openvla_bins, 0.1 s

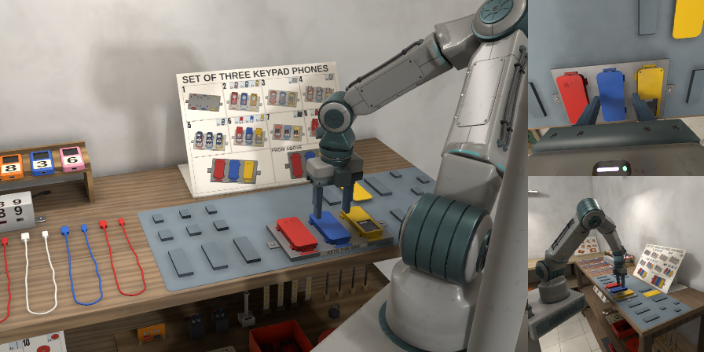R 146 72 1343, -1 89 45, 93 -15 32, 57. Base. Camera 716, 2 -90 -44

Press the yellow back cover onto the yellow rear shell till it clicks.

134 120 142 128 128 128 133 128 128 128
